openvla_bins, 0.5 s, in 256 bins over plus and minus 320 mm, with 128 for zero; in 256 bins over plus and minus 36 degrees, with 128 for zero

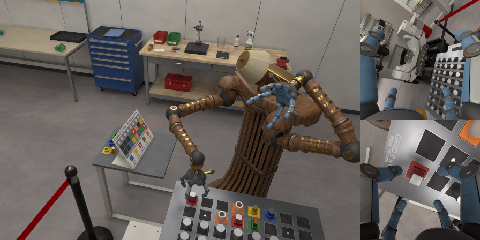R 86 437 1632, -4 79 61, -52 50 -69, 113, tips 0 -66 179, 65 0 178, 0 66 179, -66 0 179. L 407 -54 1231, -77 56 -31, -55 -33 77, 195, tips 0 110 179, 110 0 179, 0 -110 179, -110 0 179. Base. Camera 2346, 3 -79 -61

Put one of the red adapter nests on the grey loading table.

127 128 128 128 128 128 148 128 128 128 128 128 128 128 128 128 128 128 128 126 128 128 128 128 128 255 128 128 128 128 128 128 128 128 128 128 128 128 123 133 121
